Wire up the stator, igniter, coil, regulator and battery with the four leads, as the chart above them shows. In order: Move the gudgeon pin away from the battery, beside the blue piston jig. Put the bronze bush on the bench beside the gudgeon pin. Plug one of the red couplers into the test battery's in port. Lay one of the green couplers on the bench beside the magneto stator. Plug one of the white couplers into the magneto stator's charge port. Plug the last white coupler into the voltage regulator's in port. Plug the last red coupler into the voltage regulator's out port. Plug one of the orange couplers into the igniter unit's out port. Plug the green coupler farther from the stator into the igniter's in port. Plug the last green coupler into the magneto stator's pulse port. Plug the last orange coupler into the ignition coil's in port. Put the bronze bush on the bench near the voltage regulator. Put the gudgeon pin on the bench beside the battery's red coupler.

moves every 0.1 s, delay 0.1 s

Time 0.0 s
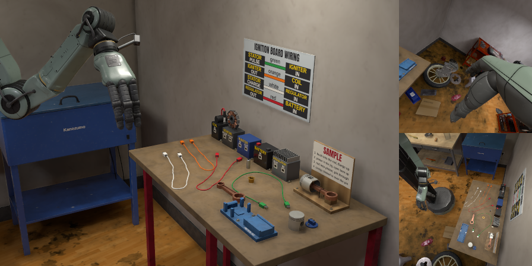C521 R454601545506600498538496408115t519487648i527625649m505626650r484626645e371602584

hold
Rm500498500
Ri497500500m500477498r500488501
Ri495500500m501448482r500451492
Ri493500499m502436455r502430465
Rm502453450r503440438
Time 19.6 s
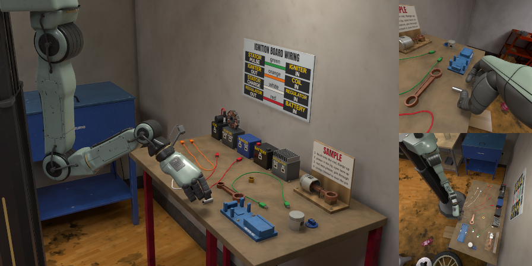C521 R503681584538590519551497414013t522534629i523579631m508553590r487548580e386667616

hold
hold
R503506502t500501500
R508515504
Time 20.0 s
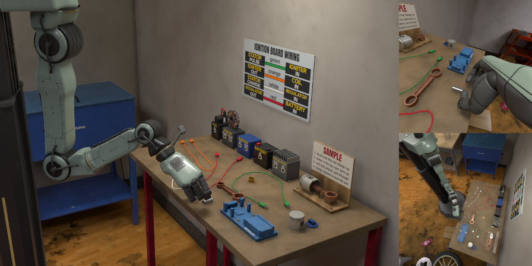C521 R503683584538591520551498414013t522534629i523579631m508553590r487548580e386667616

R510518504
R507515503
R503510502i500499500
R501506501t500502499i500497499m500500498r500500498
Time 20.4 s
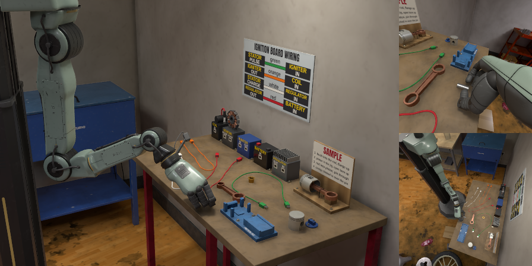C521 R506689586537591520551498414012t522534629i523579631m508553590r487548580e386667616

R500503500t500501500i500498500m499500500r500500499
Rt500501500
Rt500502499i500498499m500500498r500501498
Rt500503499i501497499m501500496r500500496
Rt500503499
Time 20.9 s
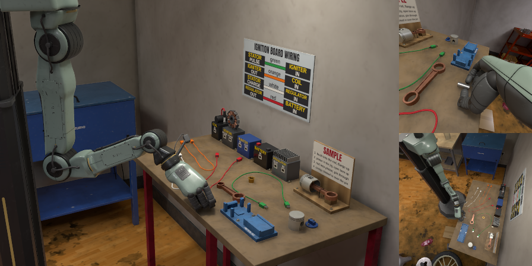C521 R506690586538591520551498414007t523537627i524575630m508552586r487549576e386667616

Ri500498500m500500496r500500497
Rt500502500i500498500m500500496r500500497
Rm500500496r500500497
Rt500499501i500500501m500500506r500500506
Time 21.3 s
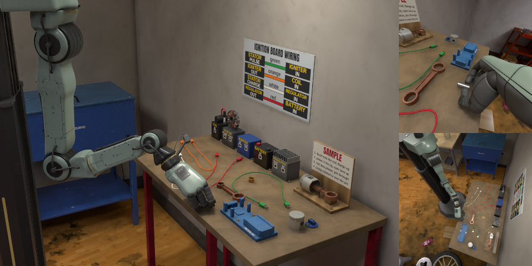C521 R506690586538591520551498414004t523539627i524573629m508553582r487549573e386667616

Rt499502501i500497501
Rt499503501i500496501r500500506
Rt499504501i500495500
Rt500499500i500500499
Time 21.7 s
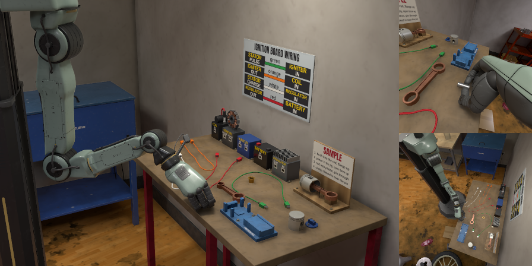C521 R506690586538591520551498414001t522541629i524570631m508552589r487548580e386667616

Rt500501499i500498498m500500499r500500498
Rt501502498i501497498m500500496r500500496
Rt500503499
Rm500500496r500500496
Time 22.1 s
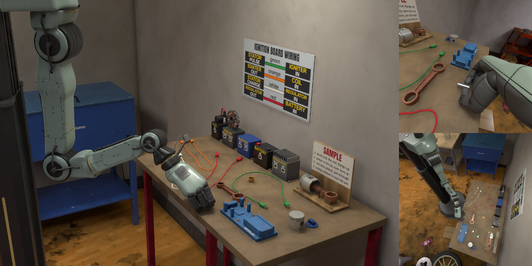C521 R506690586538591520551498414001t523541628i525570630m508553586r487548576e386667616

Rt500503499m500500496r500500497
Ri500497499m500500496r500500497
R500500500499500500500m500500496r500501497
R500496500498499502500t500503499m500500496r500501497
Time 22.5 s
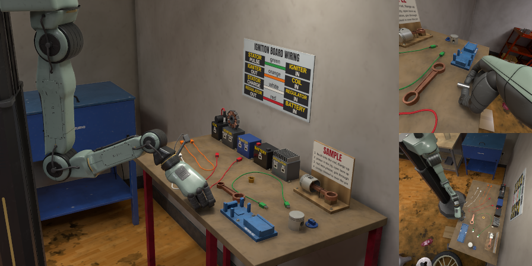C521 R506690586538591519551497414001t523541628i524569630m508553581r487549573e386667616

R500492500498499504500m500501497
R502493500496499506500t500502500i500499500m500501500r500501499
R503496501494498508500m500500502r500501501
R503496501492497511500i500498500m500499503
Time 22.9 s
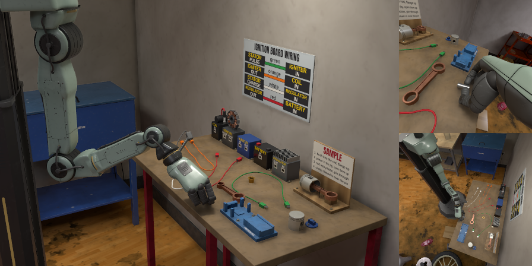C521 R506688586529595514553497415001t522542628i524569631m508553579r487550571e391667615

R503496501490497513500t500502499r500500502
R503496502490497514500
R503496502490498515500
R504496502489498515500t501503499i501497498
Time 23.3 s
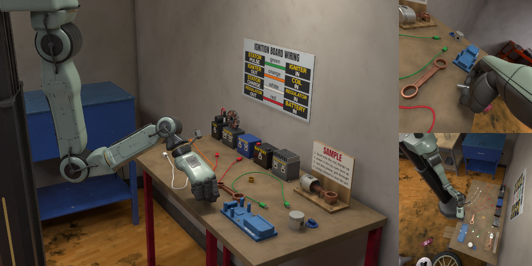C521 R507686586508600500557496418000t522542628i524569631m508552581r487550573e403667613

R504496502489497514500r500500499
R504497502489497514500
R503497502489497514500m500501499
R504497503489497513500t500503499i500497499
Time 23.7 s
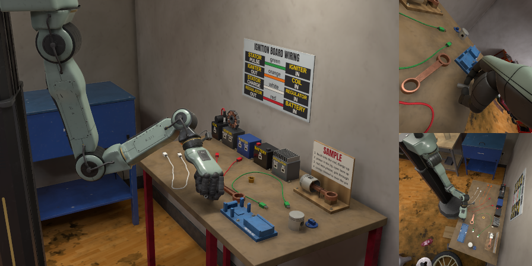C521 R507685586487598483562495421000t523542629i525569631m508553581r487550572e415665615

R504498503489497513500m500500501r500500501
R504498503489497513500
R504498504489497513500
R504499504488497513500
